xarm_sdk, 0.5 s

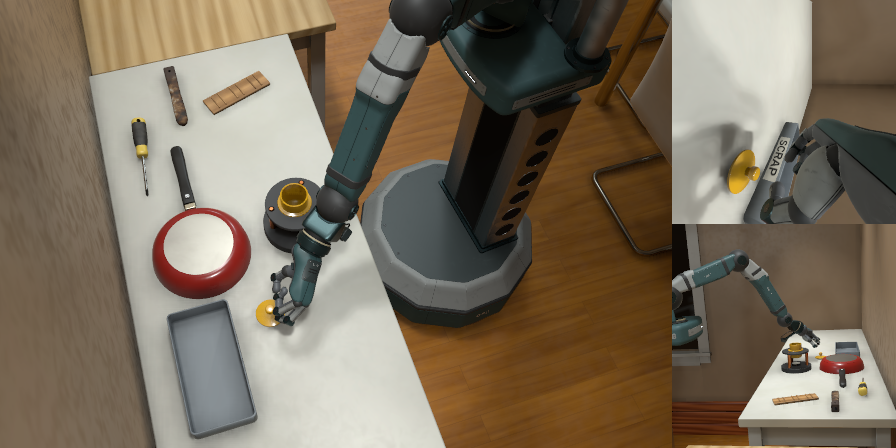R 677 341 64, 68 -20 -71, 28 96 0, 19, tips 17 23 107, 17 70 108, 6 43 75. Base. Camera 793 875 1293, -21 -46 -87, -92 39 2
arm.set_servo_cartesian([677.0, 341.4, 63.6, 179.7, 45.1, 163.6])
arm.set_gripper_position(167)
arm.move_thumb(17.3, 23.0, 106.5)
arm.move_index(17.0, 70.2, 107.5)
arm.move_middle(6.3, 43.4, 74.8)
base.move(0.0, 0.0, 0.0)

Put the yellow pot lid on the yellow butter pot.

arm.set_servo_cartesian([687.5, 337.3, 27.7, 179.8, 45.2, 163.1])
arm.set_gripper_position(166)
arm.move_thumb(17.4, 22.9, 106.6)
arm.move_index(17.0, 70.4, 107.6)
arm.move_middle(6.3, 43.5, 74.3)
